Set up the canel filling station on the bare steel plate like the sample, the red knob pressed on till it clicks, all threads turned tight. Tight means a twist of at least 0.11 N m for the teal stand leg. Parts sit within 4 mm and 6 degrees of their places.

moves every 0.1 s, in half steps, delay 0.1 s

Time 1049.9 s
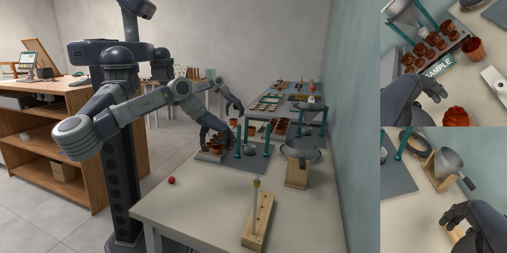C519 R521578418500600500600500503062t515508625i524585626m506585626r490540567l479539560e430549377 L570600588500600500410500544066t515494624i524413626m507413625r490460566l479461559e475573607

hold
hold
hold
R497498500
L497502500
L497516500
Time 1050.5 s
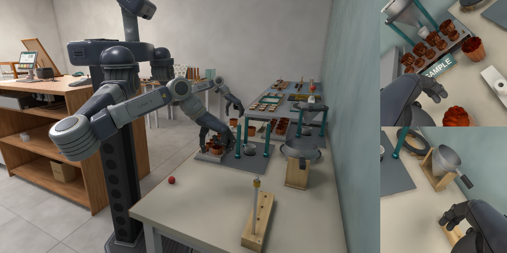C519 R521578416500600500600500503062t515508625i524585626m506585626r490540567l479539560e429549378 L570600588500600500410500544066t515494624i524413626m507413625r490460566l479461559e475573607

L499532502t500494500i500504500m499504500
L499538502m499505500
L496534502t500494500i500504500m500505500
L496522502t500495500i500504500m500505500
Lt500495500i500505500m500505500
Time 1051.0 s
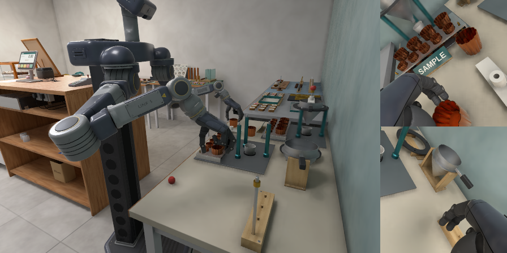C519 R521578416500600500600500503062t515508625i524585626m506585626r490540567l479539560e429549378 L570609589500600500410500544056t515488624i524417626m506418625r490460566l479461559e473576604

Li500505500m500505500
Lt500496500i500505500m500505500
Lt500501500i500505500m500499500
Lt500498500i500501500m500501500
Lt500492499i500502499m500503499r500500499l500499499
Lt500486498i499504499m500506498r500500497l501500497
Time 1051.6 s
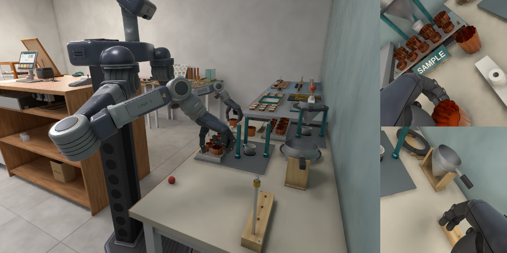C519 R521578416500600500600500503062t515508625i524585626m506585626r490540567l479539560e429549378 L570609589500600500410500544049t515486624i524423626m506422626r490460566l479461559e473577603

L498496499i499506499m500506498l501499497
L498480499t501487498i499507499m500507498r500500497
L498460499m500507499r500500497l501500498e507480516
L497438495l500500498e510472523
L493426484500504500500r500500497l500500498e515470523
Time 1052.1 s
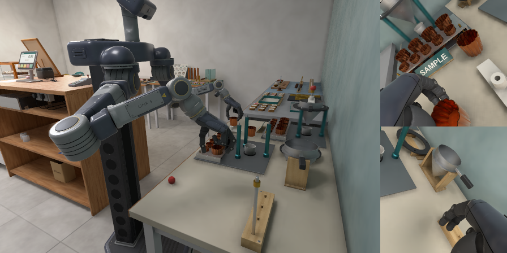C519 R521578416500600500600500503062t515508625i524585626m506585626r490540567l479539560e429549378 L570605589500600500410500544046t515484624i524423625m506423625r490460562l479460556e473575605

L486434453500510500500e517478514
L480456422500518500500r500499497l500499498e517490504
L477480404500522500500e517502495
L476498399500524500500e516510490
L475506397500524500500r500499498l500499498e517512485
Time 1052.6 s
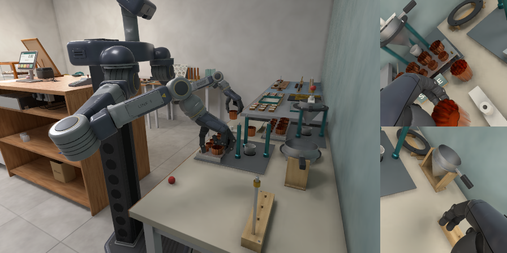C519 R521578416500600500600500503062t515508625i524585626m506585626r490540567l479539560e428549378 L566592574500600500416500555046t515484624i524423625m506423625r490459558l479459553e477571608

L473508399500524500500e521512484
L473508399500524500500e527510483
L475506397499524502500r499498499e532508482
L475506397497524500500e536506480
L475506400498524499500e539506480
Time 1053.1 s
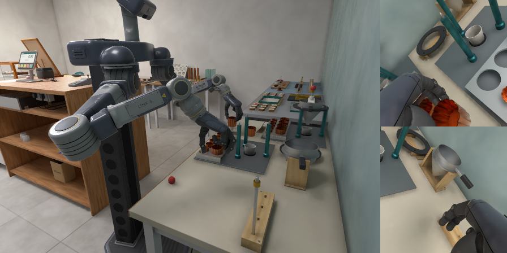C519 R521578416500600500600500503062t515508625i524585626m506585626r490540567l479539560e428549378 L559594545500600501431499573046t515484624i524423625m506423625r490458556l478458551e484574603

L476506409500522500500e540504479
L479508424500518500500e535502479
L485518452498512499500
L492524478
L498516496
